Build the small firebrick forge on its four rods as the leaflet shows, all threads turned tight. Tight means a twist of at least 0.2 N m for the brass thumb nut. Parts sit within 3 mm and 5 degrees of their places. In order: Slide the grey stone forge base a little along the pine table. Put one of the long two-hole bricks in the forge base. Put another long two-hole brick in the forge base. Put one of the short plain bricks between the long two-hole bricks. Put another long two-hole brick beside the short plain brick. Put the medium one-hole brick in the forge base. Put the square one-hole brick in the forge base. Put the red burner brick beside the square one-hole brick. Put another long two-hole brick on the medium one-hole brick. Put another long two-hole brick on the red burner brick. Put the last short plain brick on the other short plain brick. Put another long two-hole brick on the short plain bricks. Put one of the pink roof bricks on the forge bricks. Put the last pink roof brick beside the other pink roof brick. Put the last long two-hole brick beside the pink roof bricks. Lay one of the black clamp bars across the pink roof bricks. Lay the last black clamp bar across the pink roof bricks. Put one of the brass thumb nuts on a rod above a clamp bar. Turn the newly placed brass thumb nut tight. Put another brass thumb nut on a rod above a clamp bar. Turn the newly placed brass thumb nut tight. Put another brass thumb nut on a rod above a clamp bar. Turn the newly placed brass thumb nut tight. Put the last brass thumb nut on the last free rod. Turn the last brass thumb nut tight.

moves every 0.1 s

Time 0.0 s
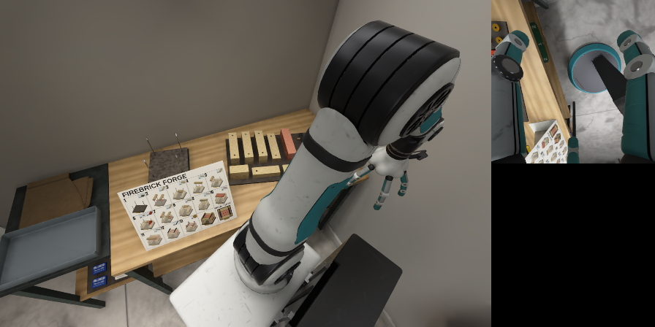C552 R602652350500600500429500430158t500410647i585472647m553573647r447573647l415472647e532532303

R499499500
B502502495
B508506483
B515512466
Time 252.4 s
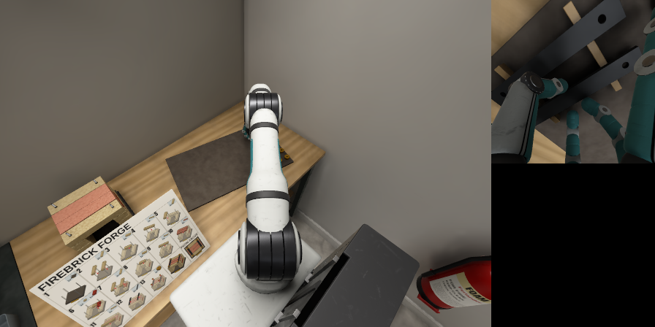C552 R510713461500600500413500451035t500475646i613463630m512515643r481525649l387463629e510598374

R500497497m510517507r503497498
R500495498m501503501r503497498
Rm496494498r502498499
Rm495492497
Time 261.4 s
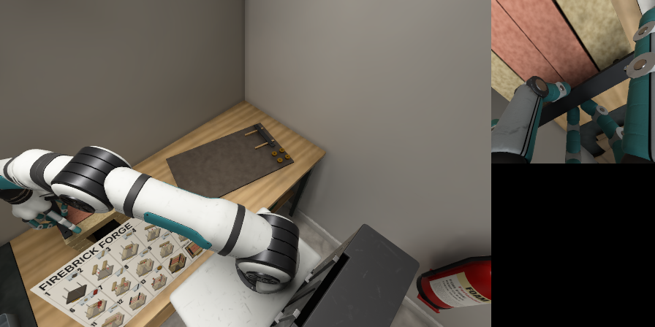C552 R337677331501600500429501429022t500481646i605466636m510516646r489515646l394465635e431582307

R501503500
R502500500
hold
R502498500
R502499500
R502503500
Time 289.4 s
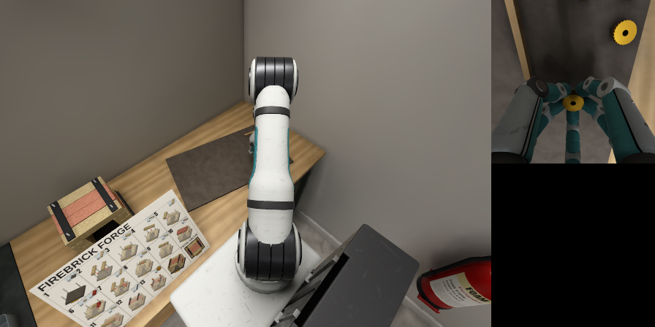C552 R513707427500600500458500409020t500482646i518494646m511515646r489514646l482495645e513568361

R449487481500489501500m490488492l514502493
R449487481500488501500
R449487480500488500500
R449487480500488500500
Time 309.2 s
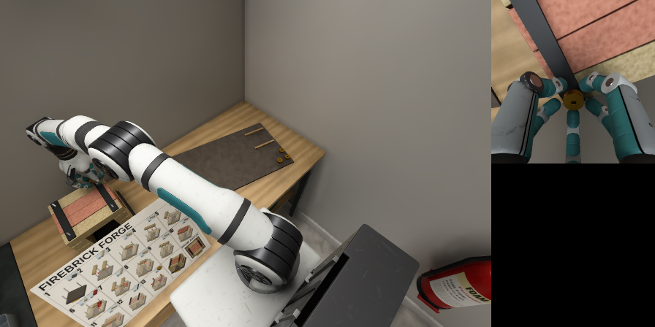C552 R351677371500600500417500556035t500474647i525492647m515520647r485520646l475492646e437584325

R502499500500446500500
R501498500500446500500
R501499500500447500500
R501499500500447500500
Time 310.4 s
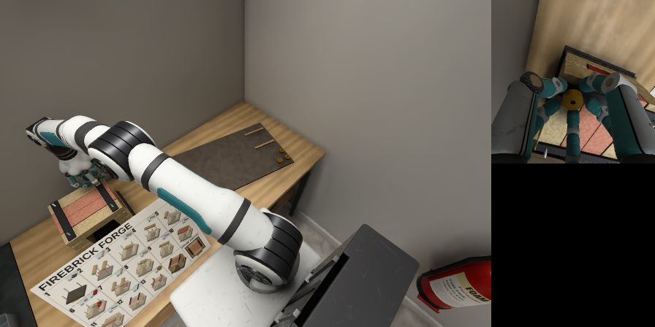C552 R351677371500600501530500405035t500474647i525492647m515520647r485520646l475492646e437584325

R502499500499446500500
R501499500500460500500
R501498500500481500500
hold
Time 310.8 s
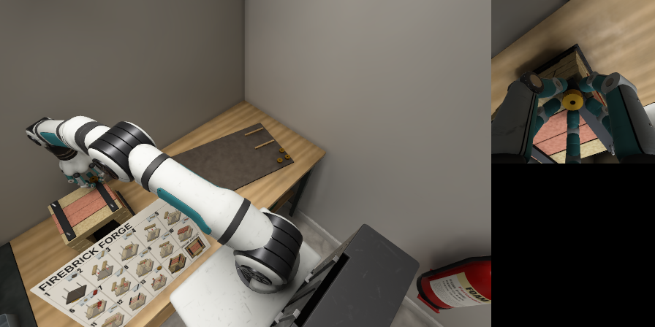C552 R351677371500600500576500435035t500474647i525492647m515520647r485520646l475492646e437585325

hold
hold
hold
R502499500t500503500i498501500m499498500r500499501l501500500
R502499500500501501500t500506500i495502500m497496500r502497501l504501500
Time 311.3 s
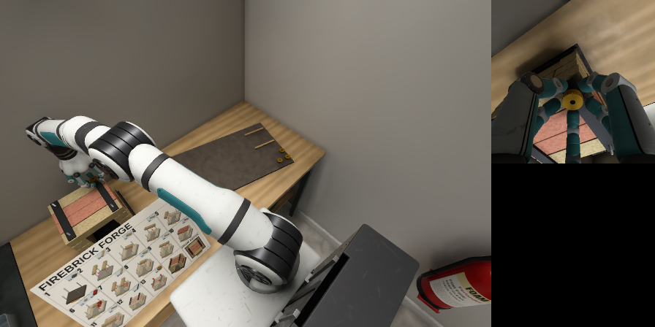C552 R351677371501600500577500436034t500475647i525492647m515520647r485520646l476492646e437585325

hold
Rt500506500i495502500m497496500r503496500l504502500
R502499499500501500500t500505500i495502500m497496500r504495500l504502500
R502499499500506500500t500501500i495501500l504502500
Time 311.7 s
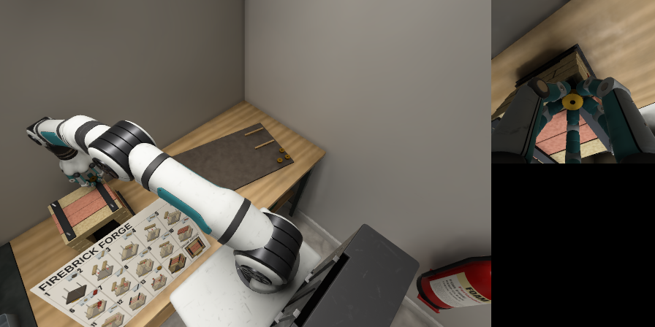C552 R351677371500600500575500434023t500481648i519494647m512515647r488516647l480494647e437584325

R502499499500523500500t500502499i498500499m499499499r501499499l503501500
R502499500500542500500t500507497i493502496m495495496r504494496l506501497
R502500500500552500500t500511494i489504493m492491493r506490493l511503493
R502499500500554500500t500513493i485506491m489487491r509487491l515504491
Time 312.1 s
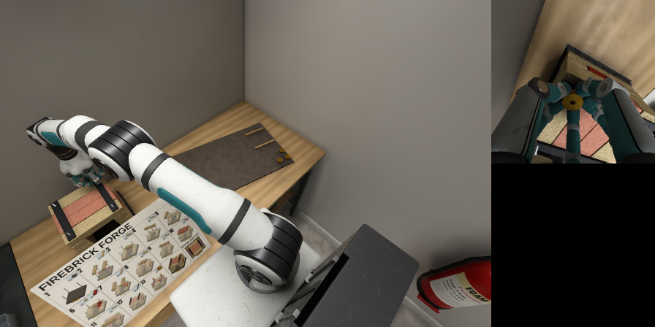C552 R351678371500600500524500403020t500482647i517495646m511514646r489515646l481494646e437584325

R502498500500554500500t500513493i485505491r509487491l515504491
R502498500500554500500r509487491
R502498500500554500500
R502498500500554500500
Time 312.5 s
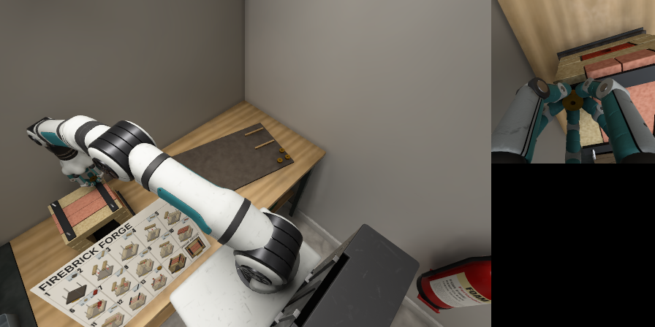C552 R351678371500600500456500410020t500482647i517495646m511514646r489515646l482494646e437584325

R502498500500554500500
R502498500500554500500
R502498500500554500500
R502498500500554500500
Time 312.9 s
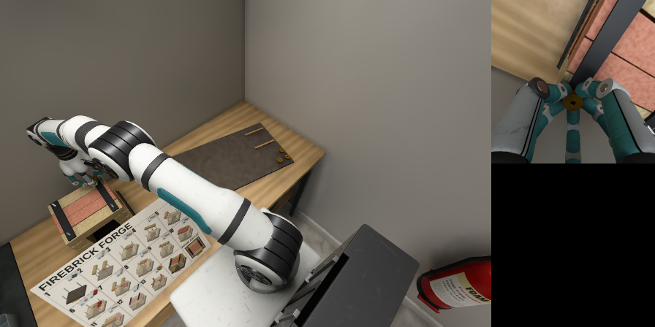C552 R351678371500600500402500478020t500482647i517495646m511514646r489515646l482495646e437584325

R502498500500554500500
R502498500500553500500
R502498500501553500500i485503492m489487491r509486491l515503492
R502498500501554500500
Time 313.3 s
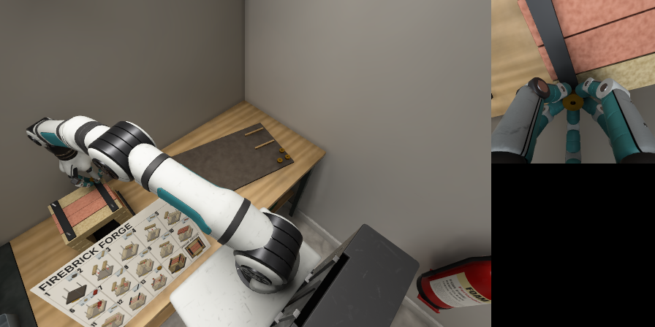C552 R351678371500600500416500554020t500482647i517495646m511514646r490515646l482494646e437584325

R502498500500554500500
R502498500500554501500
R503498500500554501500
R503498500500554500500
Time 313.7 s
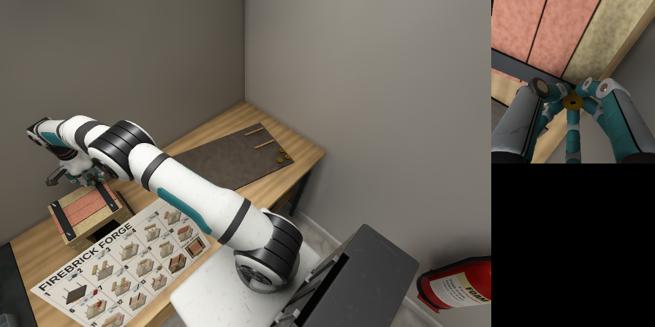C552 R351678371500600500470500595020t500482647i517495646m511514646r490515646l482494646e438584325

R502498500500554500500
R502498500500554500500
R503498500500554500500
R503498500500554500500
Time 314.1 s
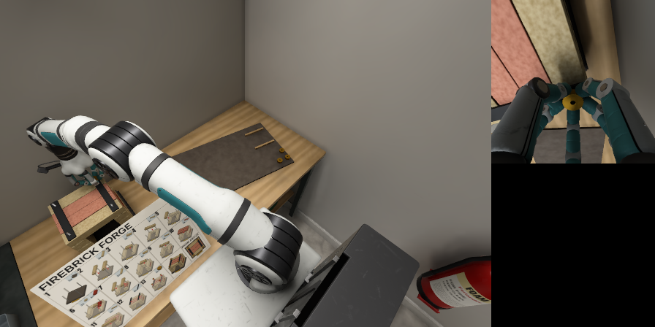C552 R351678371500600500555500583020t500482647i517495646m511514646r490515646l482494646e437584325

R502498500500554500500
R502498499500554500500
R502498499500554500500
R502498499500554500500m488488491r508487492
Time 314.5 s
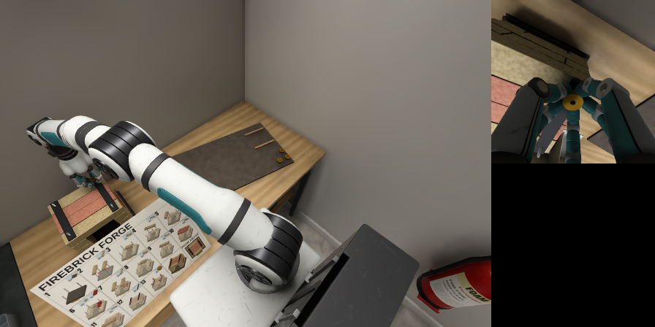C552 R351678371500600500598500519020t500482647i517495646m511514646r490515646l482494646e437584325

R502498500500553500500
R502498500501540500500
R502498499501519500500
hold
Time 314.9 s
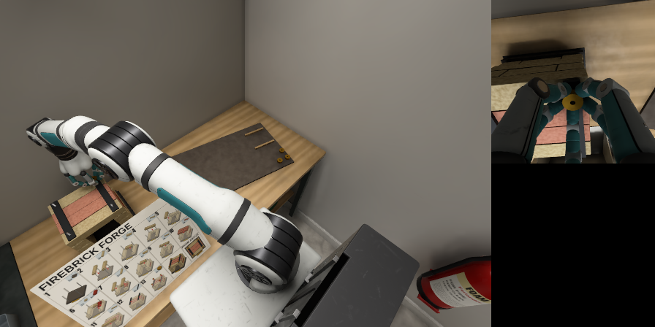C552 R351678371500600501596500473020t500482647i517495646m511514646r489514646l482494646e437584325

hold
Rt500509496i490502495m492491494r506491495l511503495
Rt500503499i497501499m498497499r502497499l503501499
Rt500499500i501500500m500501500r500501500l499500500
R502499500499499500500
R502499500499498500500t500500499i500500499m500501499r499501499l499500499
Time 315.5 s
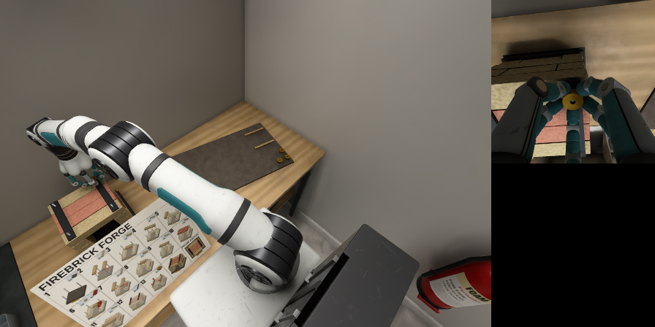C552 R351678371500600500597500474023t500480647i519494647m512515647r488516647l480493646e437584325

R502499500500494500500t500499499i500500499
R502499499500477500500t500497500i503499500m502503500r498503500l497499500
R502498499500458500500t500493499i506497500m503505500r497505500l494498500
R501498500500448500500t500494500i507497500
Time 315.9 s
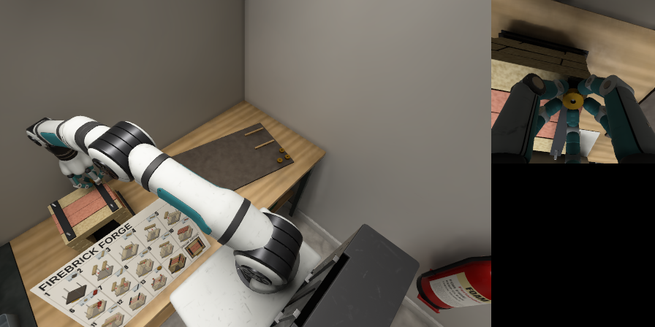C552 R351678371500600500599500516031t500475646i523493646m514519646r486519646l476492646e437584325

R501499500500446501500t500497500i504498500l497499501
R502499500500446500500i501499500l500500501
R502498501500447500500
R502499500500447500500
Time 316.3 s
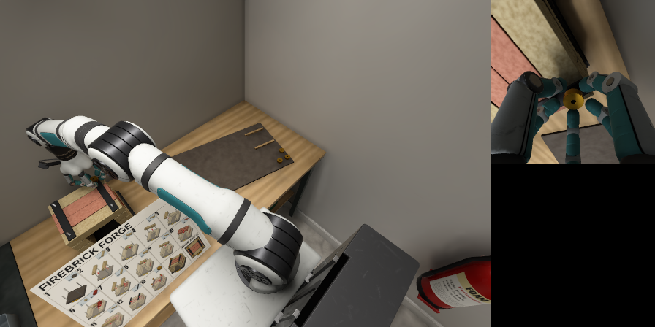C552 R351677371500600501565499576035t500474647i525492646m515521646r485521646l475492647e437584325

R502499500499446500500
R502498500499446500500
R502499500500446500500
R501499500500446500500
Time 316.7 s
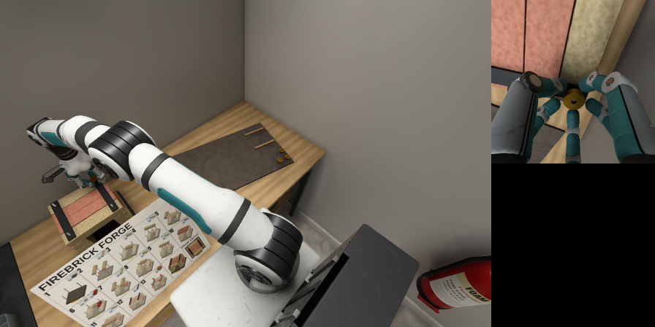C552 R351678371500600500482500598036t500474647i525492646m515521646r485521646l475492647e437584325

R501499499500446500500
R502499500500446500500
R502498500500446500500
R502498500500447500500
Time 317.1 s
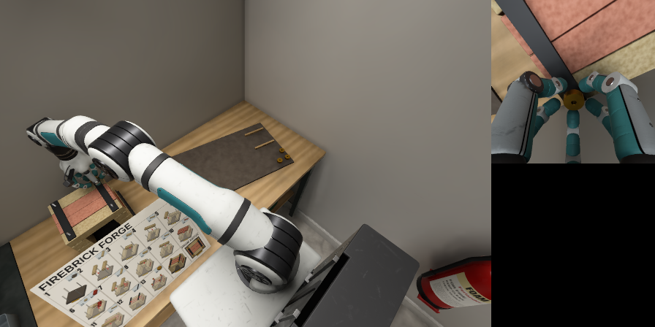C552 R351678371500600500417500556036t500474647i525492646m515521646r485521646l475492647e437584325

R501499500500447500500
R501499500500446500500
R502499500500446500500
R502498500500446500500
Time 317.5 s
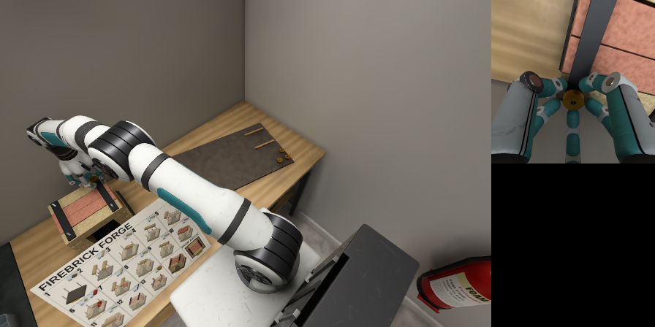C552 R351678371500600500400500490036t500474647i525492646m515521646r485521646l475492647e437584325

R502498500500446500500
R502499499500446500500
R502499499500447500500
R502499500500447500500
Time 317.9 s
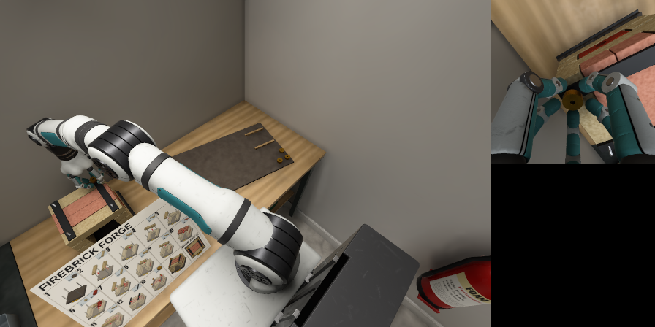C552 R351677371500600500445500417036t500474647i525492646m515521646r485521646l475492647e437584325

R502499500500446500500
R502499500500446500500
R501499500500446500500
R501499500500446500500
